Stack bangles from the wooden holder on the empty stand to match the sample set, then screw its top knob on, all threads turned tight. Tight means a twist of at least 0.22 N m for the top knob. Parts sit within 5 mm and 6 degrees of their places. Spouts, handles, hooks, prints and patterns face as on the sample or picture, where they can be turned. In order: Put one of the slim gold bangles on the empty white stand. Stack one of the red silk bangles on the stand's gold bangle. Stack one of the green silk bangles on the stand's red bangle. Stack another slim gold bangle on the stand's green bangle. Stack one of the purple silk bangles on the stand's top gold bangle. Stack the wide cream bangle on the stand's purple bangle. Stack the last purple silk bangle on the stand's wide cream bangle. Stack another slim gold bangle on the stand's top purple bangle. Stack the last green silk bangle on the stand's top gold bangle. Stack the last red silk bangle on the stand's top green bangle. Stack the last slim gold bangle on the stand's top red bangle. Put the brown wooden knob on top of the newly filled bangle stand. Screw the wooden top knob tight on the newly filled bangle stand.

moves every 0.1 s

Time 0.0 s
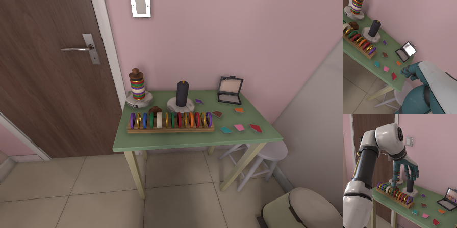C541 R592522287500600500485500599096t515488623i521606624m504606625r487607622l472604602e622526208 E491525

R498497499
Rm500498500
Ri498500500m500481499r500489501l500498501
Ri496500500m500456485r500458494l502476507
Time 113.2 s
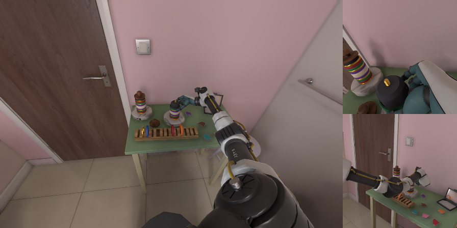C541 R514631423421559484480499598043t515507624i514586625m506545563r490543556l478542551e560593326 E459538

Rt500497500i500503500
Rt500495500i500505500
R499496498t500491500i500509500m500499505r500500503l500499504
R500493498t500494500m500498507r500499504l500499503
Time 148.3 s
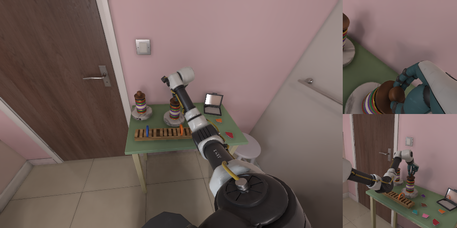C541 R511614423500600501484499599024t513525624i524564626m506564626r490543556l478542551e537598328 E459538

R499498498500554500500
R499498498500554500500
R498498498499555500500
R498498498499549500500t505518495
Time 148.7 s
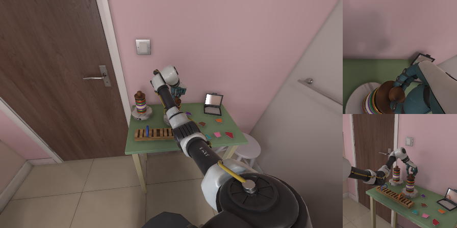C541 R512614423499600501557500582024t513525624i524564626m506564626r490543556l478542551e519595329 E459538

R498498498500538499500
R498498498500529499500
R498498498499526500500
R498498498499523501500
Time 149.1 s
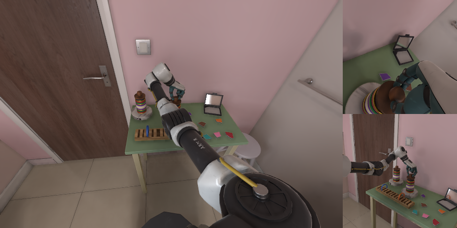C541 R512614423500600501590499544024t513526624i524564626m506565626r490543556l478542551e508582333 E459538

R498498498500514501500
hold
Rt506518495i498489496
hold
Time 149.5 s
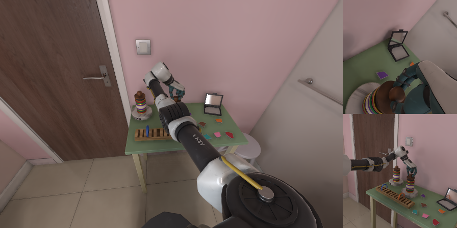C541 R512614423500600501593499536024t513526624i524564626m506565626r490543556l478542551e505576334 E459538

R500498498500500500500
hold
hold
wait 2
R499498498499501501500t504509498i499494499m500496499
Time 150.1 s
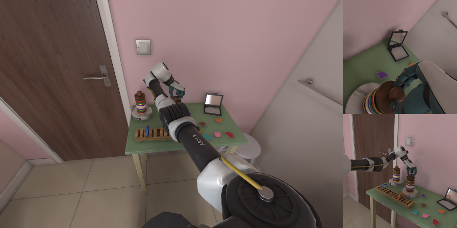C541 R512614423500600502593499536024t514525624i524564625m506565626r490543556l478542551e505576334 E459538

R498498498498500501500t499500500i500500501m500499500
R498498499498493500500t500498500i500502500m500502500
R498498498499484500500t500496500i500504499m500504500
R499498497500479500500t501493500i500509499m500509499r500499502l500499501
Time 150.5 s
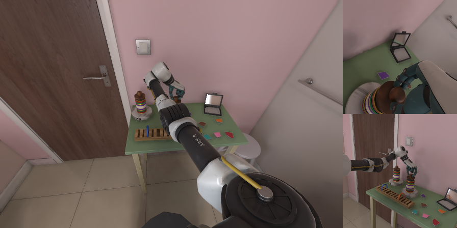C541 R511614423500600500590500544029t513523624i524567626m506568626r490543556l478542551e506579333 E459538

R500498497500477500500t501495500m500509499r500500504l501497503
R500497497500476500500t501498500m500505500r500499504l500499504
R500498498499467501500t501501500r500497504l500499503
R500498499499457501500r500498504l501499505
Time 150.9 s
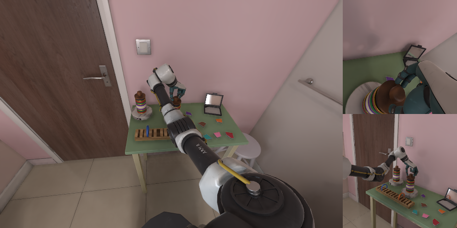C541 R511614422500600500567500574041t514519624i524575625m506575626r490541561l478540554e515592330 E459538

R501498499500450500500m500499500r500499505
R500497498501447500500l501500504
R500497498500446501500
R499497498500446501500
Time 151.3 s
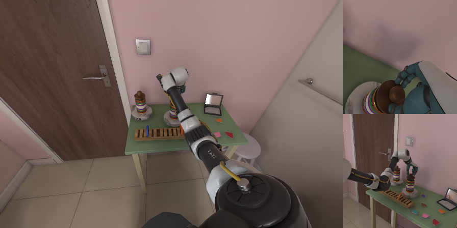C541 R511614422501600500501500600040t515519624i524575625m506574626r490540566l479539559e533599328 E459538

R500498499500446501500
R500498499500448501500
R500497499500451501500
R500497499500454501500
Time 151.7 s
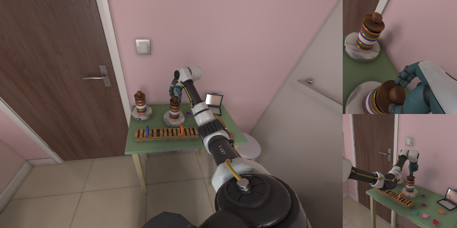C541 R511614422501600500434501575040t515519624i524575625m506574626r490540566l479539560e543592332 E459538

R500497499500461501500
R501498498500470501500
R501498496500481501500
R501498496500491500500
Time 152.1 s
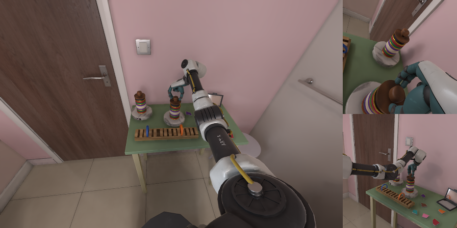C541 R511614422500600500408500539040t515519624i524575625m506574626r490540566l479539560e537580337 E459538

hold
hold
hold
hold
R500498497500501500500t500510500i500491500m501490500
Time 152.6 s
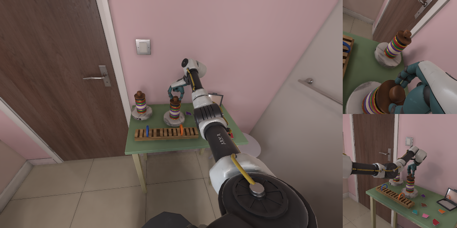C541 R511614422500600500407500537039t515520624i524574625m506574626r490540566l479539560e536579337 E459538

R500498497500502500500t500512500i500488500m501487500
R500498497500503500500t500508500i500492500m500495500
R500498498500503500500t501505498i499500499m499498498l500500499
R501498498500505500500t502512496i499498498m499495496r500500497l500500498
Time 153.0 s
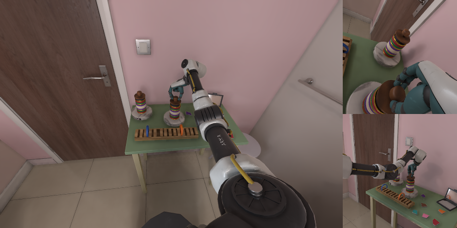C541 R511614422500600499409500541026t515526624i524567625m506568625r490540566l479539559e537580337 E459538

R501498498501510500500t502513496i499496498m500494497l500500497
R500497498501522500500t501513497i499494499m500493498r500500497
R500497498500533500500r500500497l501501497
R500497498500541500500r500500497
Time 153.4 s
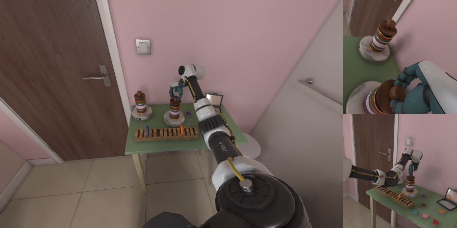C541 R512614422500600500428500570025t515528624i524567625m506568625r490540561l479540555e543589333 E459538

R500497498500547500500r500500497l501501498
R500498498500551500500r500500497l500500498
R500498499500552500500t501514496i499493498m500491497l500500498
R500498499500554500500t501512497i499494499m500492498r500501498l500500498
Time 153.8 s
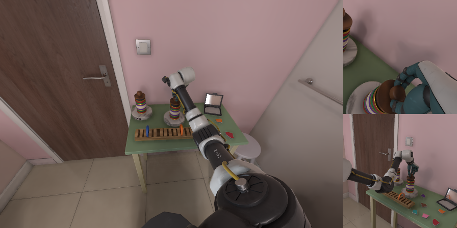C541 R511614422499600499491500600025t515527624i524567625m506567625r490540558l479540553e539598328 E459538

R500497499500554499500l500501498
R501497498500555499500t501515496i499494498m499492497r499501499
R501498498500555499500t501514496r499501499
R501497498500550499500t501513497i499495499m500493498l500501499
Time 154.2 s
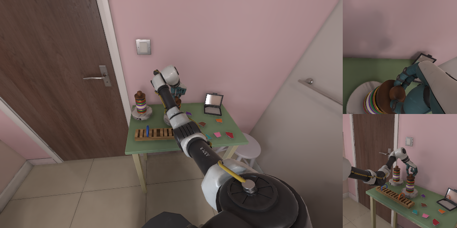C541 R512614422499600500562501578025t515527624i524567625m506567625r490541557l479541551e519596329 E459538

R501497498500539499500r500501499
R501497498500531499500r500502499
R501497498500527499500
R501497498500523499500
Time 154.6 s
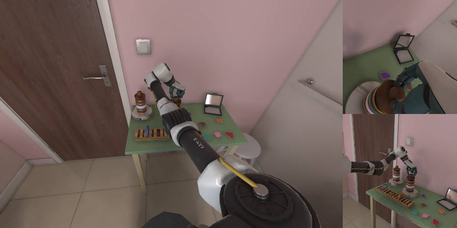C541 R512614422500600500590500544025t515527624i524567625m507567626r490543556l478542550e508582333 E459538

R501498497500514500500t501514496
hold
hold
R501497497
R501497497500501500500t501507499i499498500m500497499
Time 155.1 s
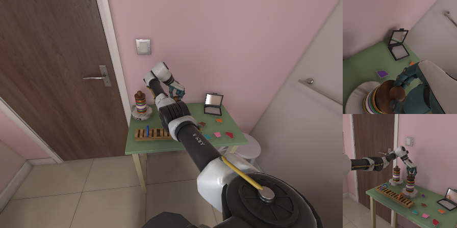C541 R512614422500600500593500536025t514527624i524567625m507567626r490543556l478542550e505575334 E459538

R501497497500500500500t500499500i500501500m500501500
R501498497500492500500t500498500i500502500m500502500
R501498497500483500500t500496500i500504500m500504500
R501498497500477500500t500494500i500507500m500507500r500498502l500499502
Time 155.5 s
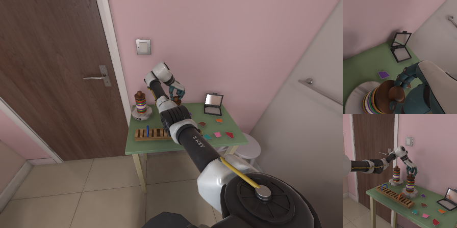C541 R512614422500600500589500546031t515524625i524569625m507569626r490543556l478542550e508581333 E459538

R500498498501476500500i500505500r500499504l500499503
R500499499501469500500r500498507l501498506
R500499499500459500500t500499500l500499503
R500498498500450500500m500500499r500500503
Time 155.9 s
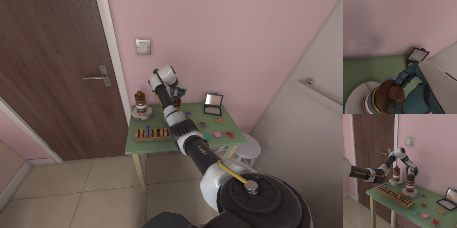C541 R512614422500600500561500580041t515519625i524574626m507575626r490541562l478540556e518594329 E459538

R500497498500447500500r500500502l500500502
R500497498500446501500r500500502
R499497499500446501500r500500502
R499498499500446501500r500500502l500500502
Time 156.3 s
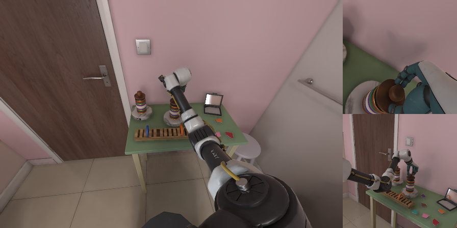C541 R512614422501600500489500599041t514519625i524574626m507575625r490541565l478540557e536599328 E459538

R500498499500447501500r500499501
R501498499500450501500l501500501
R500497499500454501500
R500497499500458501500l501499501
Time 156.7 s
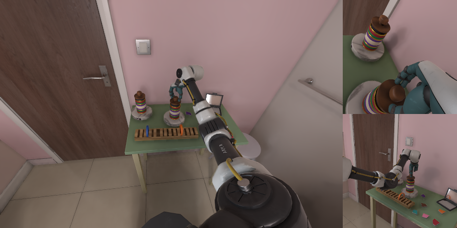C541 R511614422501600500427501568041t514519625i524574626m507575625r490540566l479540559e543590332 E459538

R500497498500466501500
R500498498500476501500
R499498497500487500500
hold
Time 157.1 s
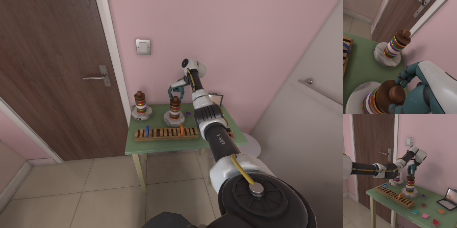C541 R512614422499600499408500539041t514519625i524574626m507575625r490540566l479539560e537579337 E459538

R501498497
hold
hold
hold
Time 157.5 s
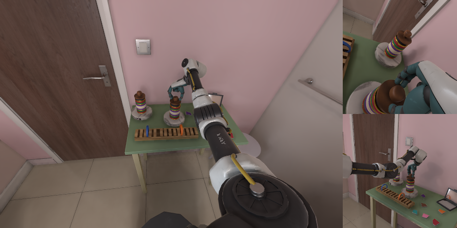C541 R512614422500600500407500537041t514519625i524574626m507575625r490540566l479539560e536579338 E459538

R500498497500501500500t501505500i500495500m500496500
R500498497501502500500t501513500i500488500m500489500
R500498498501503500500t500512500m500489500
R500498498500504500500t500505500m500495500
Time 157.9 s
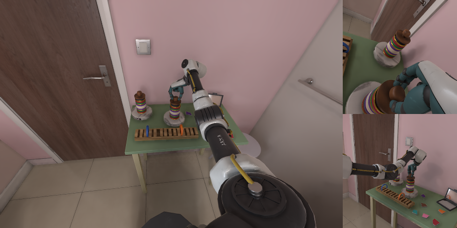C541 R511614422500600500408500540026t515526625i525566626m507567626r490540566l479539560e537580337 E459538

R500498498500506500500t500505498i499497499m499499499l500500499
R501498498500509500500t501513496i498494498m499496498r500501498l500500498
R501498498500521500500t502520493i498490496m499492496r500500497l501500497
R500498498500533500500t503520494r500500497
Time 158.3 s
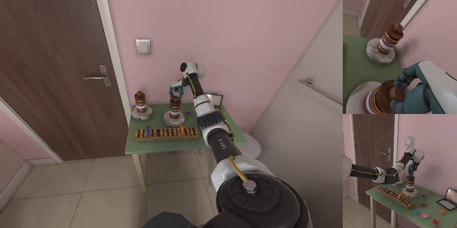C541 R512614422500600499416500554025t515527624i524566626m506567625r490540564l479539558e541585335 E459538

R500498498500542500500t503520494i498487497m500490497r500500497l501500497
R500497498500547500500m500491497r500500497
R500497498500550500500r500500497l500500498
R500498498500553500500i497487496r500500497l500500498
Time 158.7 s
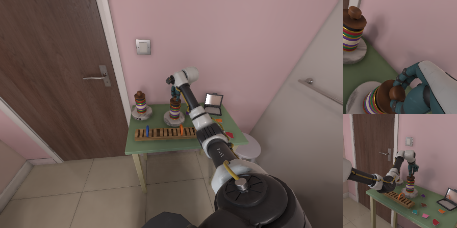C541 R512614422499600500473500596024t515528624i525566626m506567625r490540560l479539555e542597329 E459538

R500498498500553500500
R500498498500554499500r500501497l500501498
R501498498500555499500
R501498498500554499500
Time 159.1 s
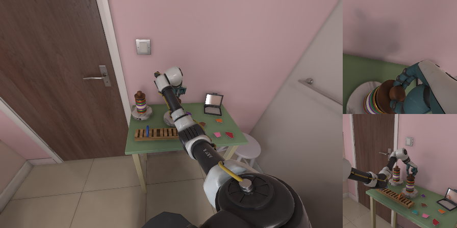C541 R512614422499600500547501588024t515527624i524566626m506567625r490541557l479540552e524598328 E459538

R501497498500550499500r499501499l500501499
R501497498500539499500
R501497498500530499500
R501497498500526499500r500502499l500501499
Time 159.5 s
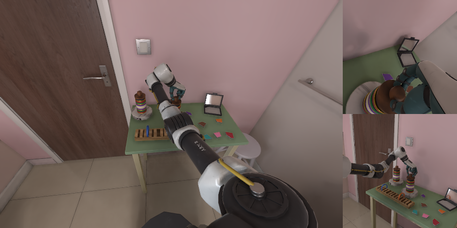C541 R512614422500600500586500552024t515527624i524566626m506566625r490541557l478541551e510586331 E459538

R501497498500523500500
R501497497500514500500
hold
hold
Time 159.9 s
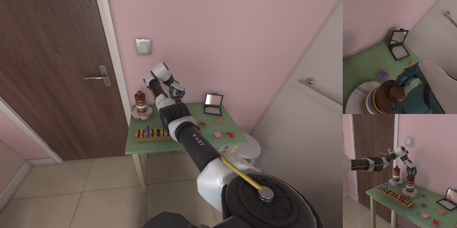C541 R512614422500600500593500536024t515527624i524566626m506566625r490543556l478542551e506576334 E459538

R501497497500500500500t502520494i498488496
R501497497500501500500t501510498i499494499m500496499
R501497497500500500500t500499500i500501500m500501500
R501497498500492500500t500498500i500503500m500502500
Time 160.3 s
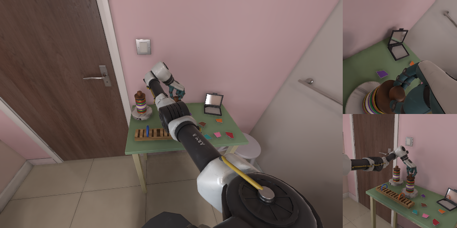C541 R512614422500600500593500536026t515526625i524567626m506567625r490543556l478542551e505575334 E459538

R501498498500483500500t500496500i500504500m500504500
R501498497500477500500t500493500i500508500m500508500r500498502l500499502
R500498497500476500500m500505500r500499504l500499503
R500498498500470500500t500497500i499503499r500497505l501497504
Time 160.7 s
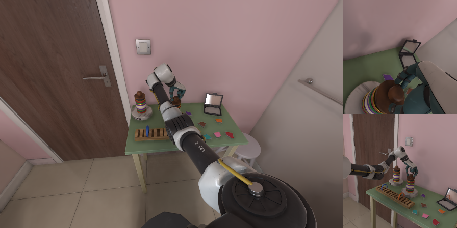C541 R512614422500600500580500560040t515519625i524574626m506574625r490542558l478541552e511588331 E459538

R500499499500458500500r500499506l501499505
R500499499500449500500r500500504
R500497498500446501500r500501503l500500503
R500497498500446501500r500500502
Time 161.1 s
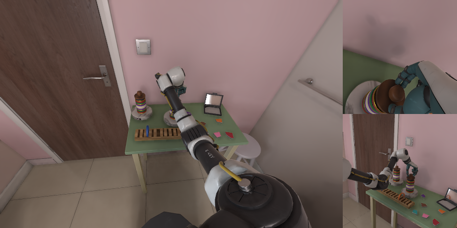C541 R512614422500600499517501598040t515519625i523574625m506574625r490541564l478539558e527599328 E459538

R500497499500446501500r500500502l500500502
R499498499500447501500
R499497499500448501500r500500501l501500501
R500498498500450501500
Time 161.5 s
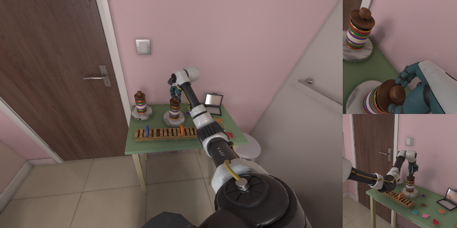C541 R511614422501600500446501584040t515519625i523574625m506574625r490541566l479539559e542595330 E459538

R501497499500453502500
R501498499500457502500
R500498499500466501500
R499498498501476500500
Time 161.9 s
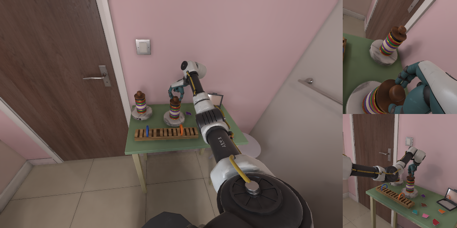C541 R512614422500600499412500547040t515519625i523574625m506574625r490541566l479539560e539583336 E459538

R499498497501488500500
hold
R501497497500499500500
hold
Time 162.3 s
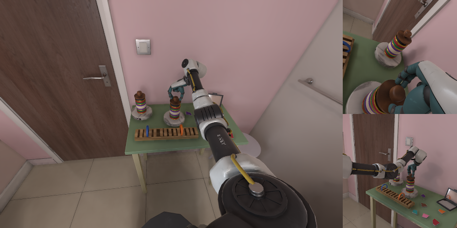C541 R512614422500600500407500537040t515519625i523574625m506574625r490541566l479539560e537579337 E459538

hold
hold
R500498498500501500500t500512500i500490500m500490500
R500498498500502500500t500513500i500489500m500488500
R500498497500503500500t500508500i500492500m500493500
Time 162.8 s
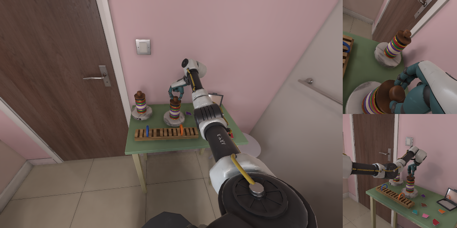C541 R511614422500600500408500538026t515526625i524568625m506567626r490541566l479539560e537579337 E459538

R500498497500504500500t501505498i500499499m500499499
R500499497500506500500t502513495i499497498m500496497r500500497l500500498
R500499498500510500500t503520493i499493497m500492496
R500498498500521500500i499492498r500500497l501500497
